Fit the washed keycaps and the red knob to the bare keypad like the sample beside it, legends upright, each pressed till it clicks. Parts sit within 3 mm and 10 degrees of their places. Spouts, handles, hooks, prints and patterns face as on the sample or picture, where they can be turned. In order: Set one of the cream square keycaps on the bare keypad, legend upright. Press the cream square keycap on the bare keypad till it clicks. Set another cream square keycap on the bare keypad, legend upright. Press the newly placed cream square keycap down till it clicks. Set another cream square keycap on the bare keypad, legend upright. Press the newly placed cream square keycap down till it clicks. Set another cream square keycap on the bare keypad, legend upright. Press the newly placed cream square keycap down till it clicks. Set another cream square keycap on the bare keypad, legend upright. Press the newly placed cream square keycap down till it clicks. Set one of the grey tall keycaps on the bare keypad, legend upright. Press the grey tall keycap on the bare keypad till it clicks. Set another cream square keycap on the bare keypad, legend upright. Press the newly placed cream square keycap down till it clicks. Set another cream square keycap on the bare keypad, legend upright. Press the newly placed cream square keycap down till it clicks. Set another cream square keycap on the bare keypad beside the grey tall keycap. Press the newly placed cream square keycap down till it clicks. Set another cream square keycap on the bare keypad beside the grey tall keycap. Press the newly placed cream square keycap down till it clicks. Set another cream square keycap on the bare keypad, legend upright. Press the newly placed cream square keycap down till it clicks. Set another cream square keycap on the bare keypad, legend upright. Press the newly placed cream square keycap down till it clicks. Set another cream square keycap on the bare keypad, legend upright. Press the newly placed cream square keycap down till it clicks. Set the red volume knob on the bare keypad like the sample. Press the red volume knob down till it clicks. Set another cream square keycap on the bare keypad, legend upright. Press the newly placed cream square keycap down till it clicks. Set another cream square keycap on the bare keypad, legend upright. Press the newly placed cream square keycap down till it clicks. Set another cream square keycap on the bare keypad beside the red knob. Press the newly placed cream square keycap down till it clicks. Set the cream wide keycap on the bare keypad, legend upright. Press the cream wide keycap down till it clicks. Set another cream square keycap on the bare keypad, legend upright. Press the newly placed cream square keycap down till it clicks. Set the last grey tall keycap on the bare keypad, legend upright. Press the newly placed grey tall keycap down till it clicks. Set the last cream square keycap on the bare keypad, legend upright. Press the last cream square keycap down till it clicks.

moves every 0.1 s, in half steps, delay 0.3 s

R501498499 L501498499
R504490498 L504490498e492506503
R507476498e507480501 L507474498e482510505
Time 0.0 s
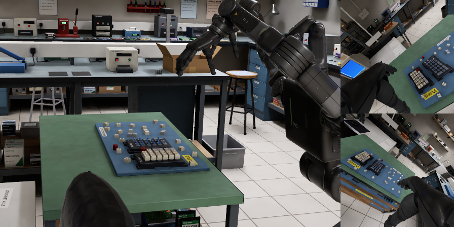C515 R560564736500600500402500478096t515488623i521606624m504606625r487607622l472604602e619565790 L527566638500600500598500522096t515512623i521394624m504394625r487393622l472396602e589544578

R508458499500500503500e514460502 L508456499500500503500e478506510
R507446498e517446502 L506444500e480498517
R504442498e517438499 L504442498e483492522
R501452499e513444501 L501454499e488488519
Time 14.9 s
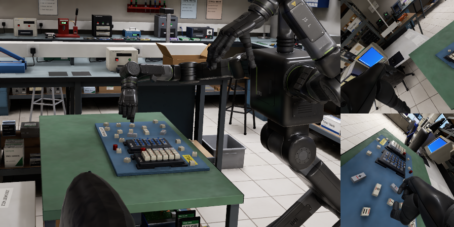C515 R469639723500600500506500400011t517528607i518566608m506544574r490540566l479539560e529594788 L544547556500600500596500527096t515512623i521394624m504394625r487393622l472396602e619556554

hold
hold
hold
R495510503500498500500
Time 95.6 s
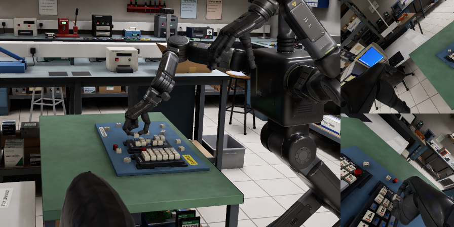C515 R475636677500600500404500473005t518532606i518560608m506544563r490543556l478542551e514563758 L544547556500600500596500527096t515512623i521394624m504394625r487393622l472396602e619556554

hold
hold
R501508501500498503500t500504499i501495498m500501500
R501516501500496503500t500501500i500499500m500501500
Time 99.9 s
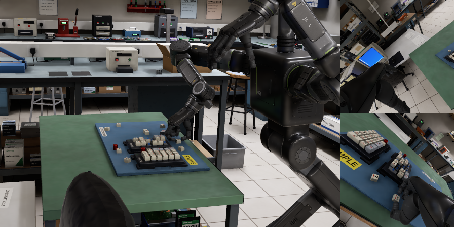C515 R516646695500600500404501471012t517528607i518566607m506543574r490540566l479539559e518569773 L544547556500600500596500527096t515512623i521394624m504394625r487393622l472396602e619556554

Ri501495500
Rt500502500i501494500
Ri501494500
Rt500499499i500498499
Rt501502497i501497496m500500497r500500498l500500498
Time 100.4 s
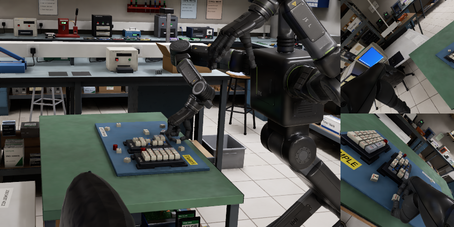C515 R516646695500600500404501471005t517532607i518561608m506543574r490540566l479539559e518569773 L544547556500600500596500527096t515512623i521394624m504394625r487393622l472396602e619556554

Rt501505496i501495495r500500497l501500497
R500496503i501495497m500500497
R499486501500498500500t500506498i501493498m500500497r500500497l501501497
R491464498500490500500m500500497r500500497
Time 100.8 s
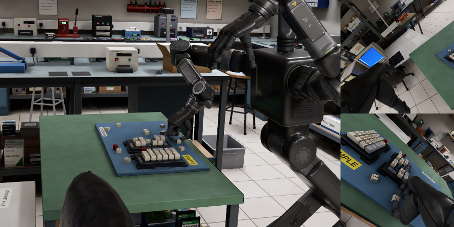C515 R516646695500600500404501471005t518531606i518560608m506543573r490540565l479539558e518569773 L544547556500600500596500527096t515512623i521394624m504394625r487393622l472396602e619556554

R481448491500478500500i501493497m500500497l500500498
R460450478500456500500m500500497r500500497l500500498e519452527
R443464468500436500500e518454524
R433478462500424500500m500500497r500500497l500501498e512464511
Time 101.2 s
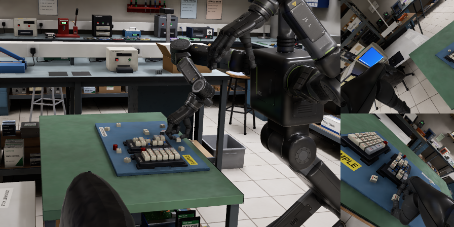C515 R514640694501600501407501464004t518532607i518560609m506543569r491540561l479540555e519564776 L544547556500600500596500527096t515512623i521394624m504394625r487393622l472396602e619556554

R433490462499422499500e505466491
R440492465497432500500m500500497r499501498l500501498e498456475
R450494472497444500500
R459496477499454501500
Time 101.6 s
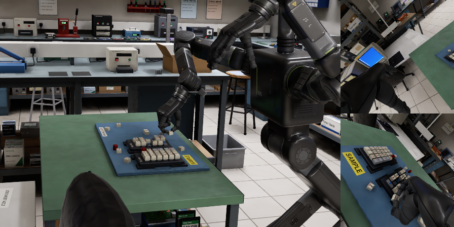C515 R502635687501600502435502424004t518532607i518560609m507544565r491540558l479540553e521556778 L544546556500600500596500527096t515512623i521394624m504394625r487393622l472396602e619556554

R458492478499456501500m500501499r500501499l500501499e485524487
R456494477499454501500e481570494
R456496477499450499500e480596493
R455498476500446500500m500501500r500502499e479594473
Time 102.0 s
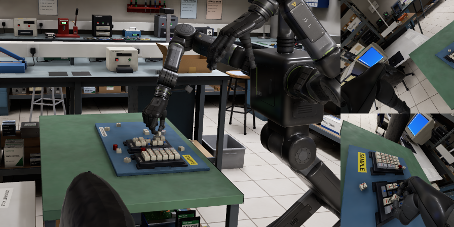C515 R493634681500600501461501408004t518532607i518560608m507544563r490541557l478541551e520552771 L544547556500600500596500527096t515512623i521394624m504394625r487393622l472396602e619556554

R450496472500440500500e477580445
R447498469499436501500e475558419
R460506475497450500500
R479518487499472501500
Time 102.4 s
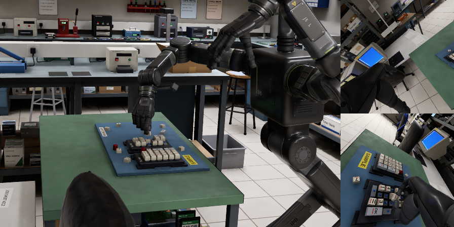C515 R482634675501600501502501400005t518532607i518560608m506545563r490543556l478542551e515571766 L544547556500600500596500527096t515512623i521394624m504394625r487393622l472396602e619556554

R491516498499488501500
hold
hold
hold
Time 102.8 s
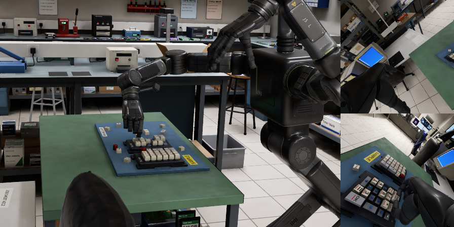C515 R477636671501600500526500403005t518532607i518560608m506545563r490543556l478542551e513577755 L544547555500600500596500527096t515512623i521394624m504394625r487393622l472396602e619556554

hold
R499508501501498501500t500504498i501496498
R499514501t500501500i500499500
R500512500t500499500i500501500
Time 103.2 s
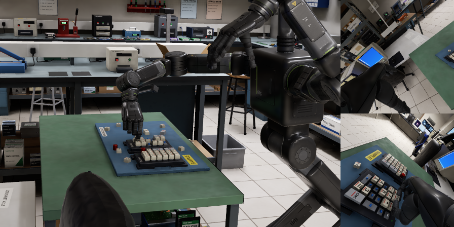C515 R477636671500600500526500404005t518532607i518560608m506545563r490543556l478542551e513577755 L544547556500600500596500527096t515512623i521394624m504394625r487393622l472396602e619556554

R501504501499500501500t500498500i500502500
Rt500497500i500503500
R502496504t500497500i499504500
R499488507501500501500t500495500i499509500m500499503r500498502l500499502
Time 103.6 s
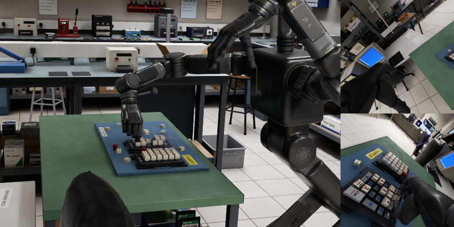C515 R476639671500600500527501404006t518531607i518560608m506545563r490543556l478542551e513578754 L544547556500600500596500527096t515512623i521394624m504394625r487393622l472396602e619556554

R495480514504500501500t499497500m500499506r500499504l500499503
R492484527509500502500i499504500r500497505l501498506
R488494535511500502500m500500506r500499506l500499504
R490504526i500499500m500500505
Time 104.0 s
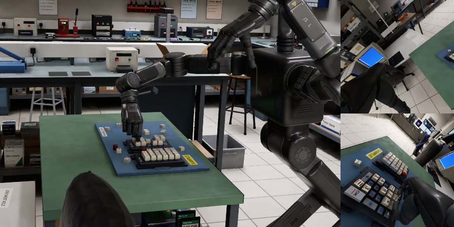C515 R476637672499600502527502404015t518526607i517568608m506544566r490542557l478541552e513577755 L544547556500600500596500527096t515512623i521394624m504394625r487393622l472396602e619556554

R497510513m500499505r500500504l500500502
R502520504501500501500
R501526501r500500502
R501532501l500500501e499508492
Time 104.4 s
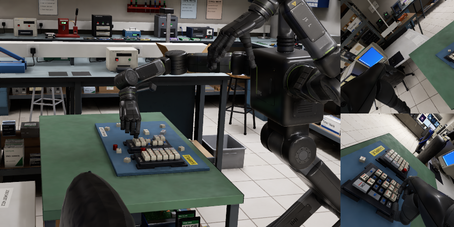C515 R474638677498600507527507404015t517526607i517568608m506543573r490540564l478540557e513577755 L544547556500600500596500527096t515512623i521394624m504394625r487393622l472396602e619556554

R500540506504500501500r500500501l500500501
R501538508
R502536510i498505506
Ri498507508l501499501
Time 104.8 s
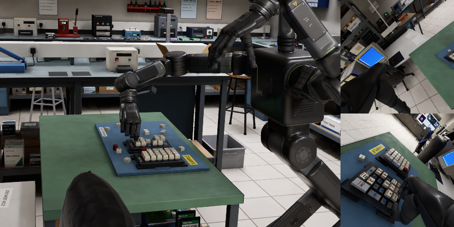C515 R474640676497600506527506404012t517526607i518564603m506543574r490540565l478540558e513577754 L545546556500600500596500527096t515512623i521394624m504394625r487393622l472396602e619556554

Ri498508509
R496502502500500500500i497509509 L496500502
Ri497510510
Ri497511508 L496498502
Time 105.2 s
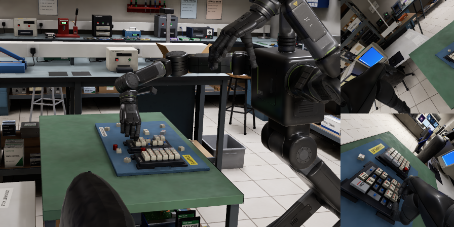C515 R474640676497600505527506404012t517526607i518563603m506543574r490540566l479539559e513577755 L545546556500600500596500527096t515512623i521394624m504394625r487393622l472396602e619556554

hold
Ri498510506
R500510500i498510505
R500508500i498511505
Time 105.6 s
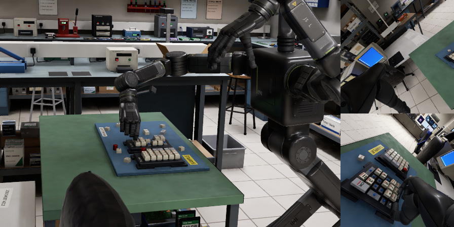C515 R474639676497600504527505404013t517526607i517566608m506543574r490540566l479539559e513577755 L545547556500600500596500527096t515512623i521394624m504394625r487393622l472396602e619556554

R500506503
Ri497512504
R501504501
R501504501
R501502501
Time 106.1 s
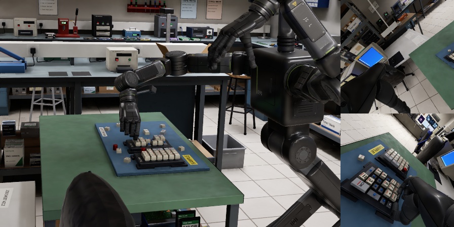C515 R473638676497600505527505404014t517526607i517567609m506543574r490540566l479539559e513577755 L545547556500600500596500527096t515512623i521394624m504394625r487393622l472396602e619556554

R501502501
R501500501i498507502
R503500503i499505502
R500498506500502500500t500501499i500499499
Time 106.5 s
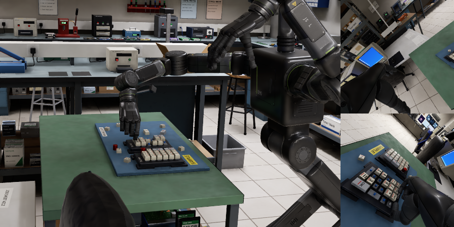C515 R473638676497600505527505404016t517526607i516571610m506543574r490540566l479539559e513577756 L544547556500600500596500527096t515512623i521394624m504394625r487393622l472396602e619556554

R495494514500504500500t500504499i501493497m500500499r500500499l500500499
R483490531500512500500t501506498i502490496m500500497r500500497l500500497
R469490556499520499500t501506498i502491496l501500497
R457496579499528499500t500497500i500499500m500500501r500500501l500500501e511494547
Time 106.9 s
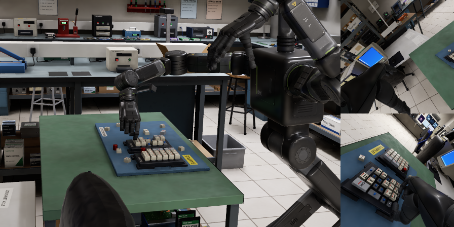C515 R473638677497600505526506404016t517527606i516573610m506543574r490540566l479539559e513576757 L544547556500600500596500527096t515512623i521394624m504394625r487393622l472396602e619556554

R446502594497536500500i499501501e515494553
R441504600497538500500t500497501i500499501m500500501r500500501l500500501e517498553
R440508604496540499500t500498501i500500501m500501501r500500501l500500501e519506548
R441512606497540500500t500501501i500501501e515508543
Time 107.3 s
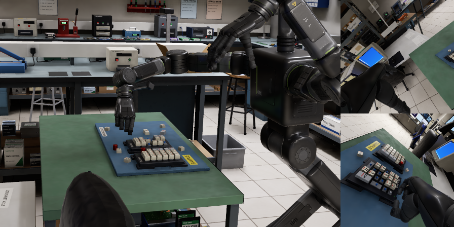C515 R466637689499600505511505401009t518530605i518564607m507543572r490540564l479539558e515575766 L544547556500600500596500527096t515512623i521394624m504394625r487393622l472396602e619556554

R440508604497540500500e515508537
R444512600497538500500i500501500e509510526
R447512590497534500500
R460512572499526501500
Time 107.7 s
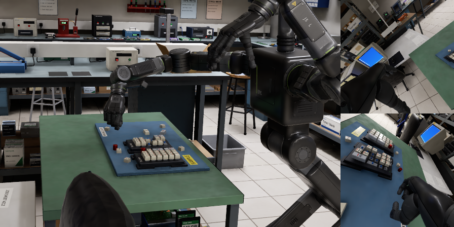C515 R452639712500600502479502402012t518528607i518565608m507544574r490540566l479539559e519577775 L544547556500600500596500527096t515512623i521394624m504394625r487393622l472396602e619556554

R476512548499518501500
R486514528499510501500
R494522510500504500500
R499524501
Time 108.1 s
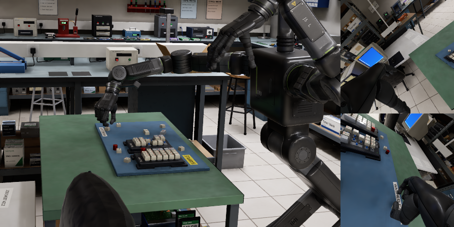C515 R444642726500600501461501408011t518528607i518566608m507544574r490540566l479539559e520579778 L544547556500600500596500527096t515512623i521394624m504394625r487393622l472396602e619556554

hold
hold
hold
hold
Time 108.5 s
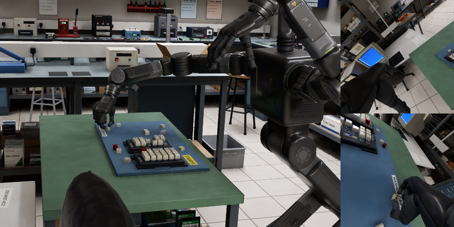C515 R442646728501600500459501409011t518528607i518566608m507544574r490540566l479539559e520581777 L544547556500600500596500527096t515512623i521394624m504394625r487393622l472396602e619556554

hold
hold
hold
R503498500
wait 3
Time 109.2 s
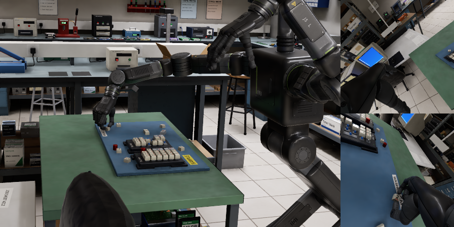C515 R442646728500600500459501409011t518528607i518566608m507544574r490540566l479539559e520581777 L544547556500600500596500527096t515512623i521394624m504394625r487393622l472396602e619556554

Rt500505500i500495500
hold
Ri500495500
Ri501495500
Rt500498499i500499499
Rt500499498i500497498m500500499r500500499
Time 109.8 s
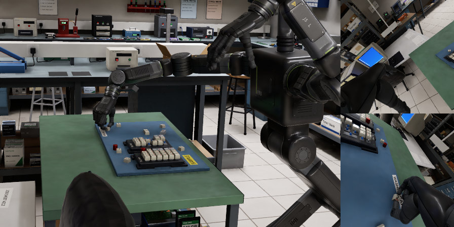C515 R442646728500600500459501409006t518532607i518562608m507544574r490540566l479539559e520581777 L544547556500600500596500527096t515512623i521394624m504394625r487393622l472396602e619556554

Rt501503497i501496497m500500497r500500497l500500498
Rt501505498i501495498l501500497
R503496500i501495498m500500497r500500497
R505492497500502500500t500506498i501493498m500500497r500500497l501501497
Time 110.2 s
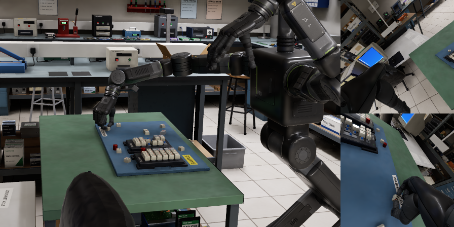C515 R442646728500600500459501409006t518531606i518560607m507544573r490540565l479539559e520581777 L544547556500600500596500527096t515512623i521394624m504394625r487393622l472396602e619556554

R515486489500506500500i501493497m500500497
R532478473500514500500m500500497r500500497l500500498
R552472453501524501500m500500497r500500497l500500498e521452540
R570472436500532500500e519440536
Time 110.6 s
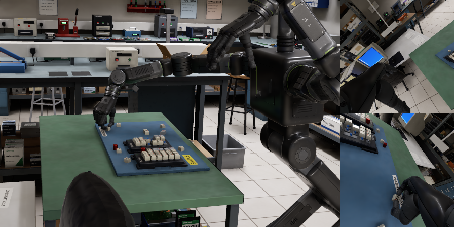C515 R443645728501600501458501409005t518532607i518560608m507544569r491540562l479539556e521580779 L544547556500600500596500527096t515512623i521394624m504394625r487393622l472396602e619556554

R579476429499534501500m500500497r499501497l500501498e514434523
R578484430497534500500e504440504
R574484432499534499500e501454496
R578484430500534497500m500501498r500501499l500501499e497484492
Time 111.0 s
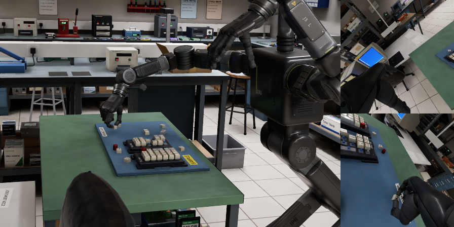C515 R454640717500600501442501418005t518532607i518559608m507544566r491540559l479540553e524569785 L544547556500600500596500527096t515512623i521394624m504394625r487393622l472396602e619556554

R587486422499540499500e489520485
R593482414499544501500e480522469
R595480411499546501500t499506496r500502499l500501499e468512442
R591480412499544501500e463498424
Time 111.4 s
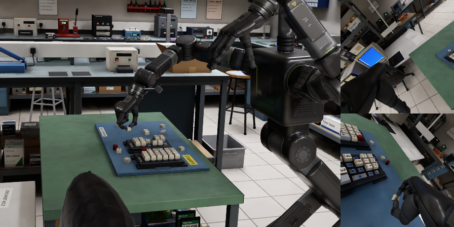C515 R472637701501600501423501437005t518532607i518559608m507545563r490541557l478541552e523565784 L544547556500600500596500527096t515512623i521394624m504394625r487393622l472396602e619556554

R589486418500542500500e460498406
R572494433500536500500e468500410
R547508459500524500500
R523516483499512499500
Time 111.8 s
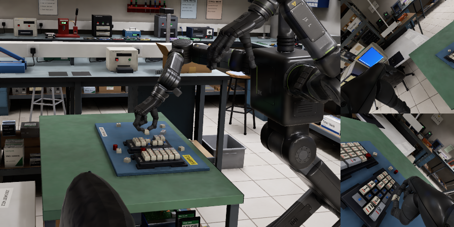C515 R489634685500600500408500460005t518532607i518560608m507545563r490543556l478542551e517566770 L544547556500600500596500527096t515512623i521394624m504394625r487393622l472396602e619556554

R510514498
hold
hold
hold
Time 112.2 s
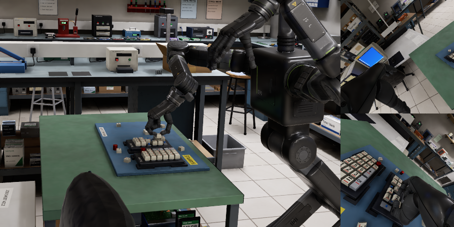C515 R497636677500600500404500474005t518532607i518560608m507545563r490543556l478542551e514568761 L544547556500600500596500527096t515512623i521394624m504394625r487393622l472396602e619556554

R500510503t500505498
R499522504501498501500t500502499i501497499
R499520504t500499500i500501500
hold
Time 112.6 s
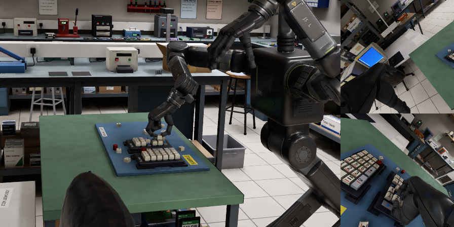C515 R497637677500600500404500474005t518532607i518560608m507545563r490543556l478542551e514569761 L544547556500600500596500527096t515512623i521394624m504394625r487393622l472396602e619556554

R500498503t500498500i499502500
R502494504t500497500i499503500
R506482505499500499500t500495500i499506500m500500501
R513472506500500494500i499507500m500499505r500499502l500499501
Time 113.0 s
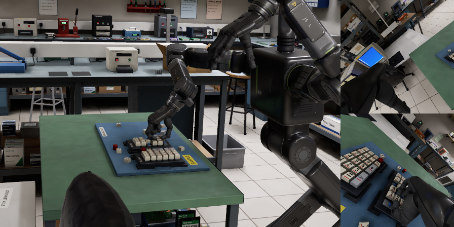C515 R497640677500600501404500473006t518531607i518560608m507545563r490543556l478542551e514570761 L544547556500600500596500527096t515512623i521394624m504394625r487393622l472396602e619556554

R526480513502500491500i500505500m500498507r500498506l500498503
R534496516504500490500i500502500m500498508r500498505l501498506
R525506514502500491500m500500506r500497505l501499504
R510510506m500501504r500498503l501498503e500498497
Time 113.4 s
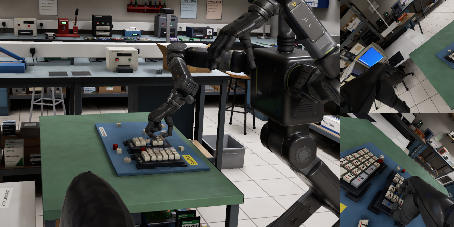C515 R499636678502600501404502473014t518527607i517567608m507544566r490542557l478542551e514568762 L544547556500600500596500527096t515512623i521394624m504394625r487393622l472396602e619556554

R503516503r500499503l501499503
R501524501
R502530504500500497500
R504538504m500500501r500501501l500500501
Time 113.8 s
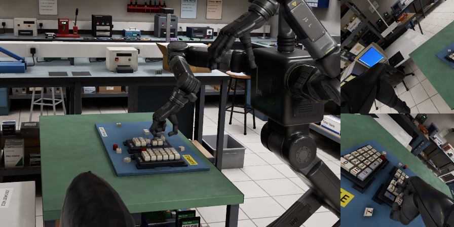C515 R503638680507600502404507473015t518526607i517568608m507544573r490539563l479539556e514568763 L544547556500600500596500527096t515512623i521394624m504394625r487393622l472396602e619556554

R506536505r500501501l500500501
Ri499504506r500501501
hold
Ri498506509r500500501
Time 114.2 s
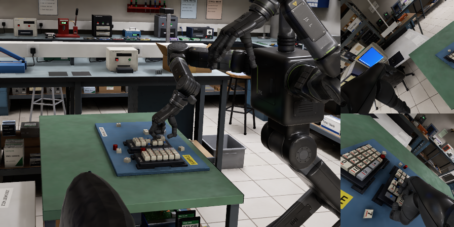C515 R502640680505600500404505473013t518526607i518565602m507544574r490540565l479539559e514570763 L545546556500600500596500527096t515512623i521394624m504394625r487393622l472396602e619556554

Ri498507510
R506514502t499501499i498506506
R499486501t500504499i499502504m500500499r500500499
R464472492504498496500t500506498i500499501m500500497r500500497l500500498
R411474477501500501500t501507498i501495499l501500497e496480478
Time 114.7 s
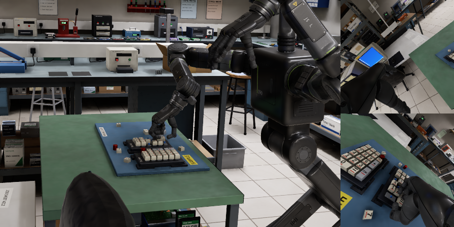C515 R502640680504600500404504473013t518526607i518564604m507544574r490540566l479539559e514570763 L545547556500600500596500527096t515512623i521394624m504394625r487393622l472396602e619556554

R376488468499500504500i501495498m500500497r500500497e492492464
R362500463499500507500t500497502i500501502m499500502r500500502l500500502e490506454
R363508464498500509500i499503502r500500502l500500502e490518445
R373514468498502509500t499495502e491522441
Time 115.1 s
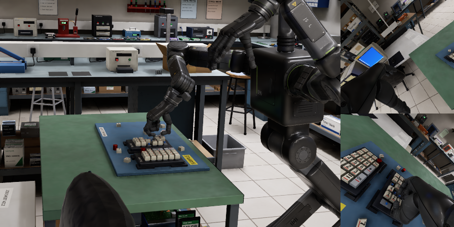C515 R491636677506600502404506473006t518532605i518563606m507544572r490540564l479539557e514567759 L544547556500600500596500527096t515512623i521394624m504394625r487393622l472396602e619556554

R399518475r500500501l500500501e494524447
R435522483498500506500m500500501e496522459
R467524492
R490532499
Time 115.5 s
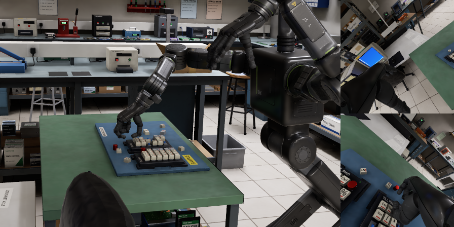C515 R464638669502600501404502474011t517529607i517565608m506544574r490540565l479539559e512571748 L544547556500600500596500527096t515512623i521394624m504394625r487393622l472396602e619556554

R499526501
R501516501
hold
R500498503
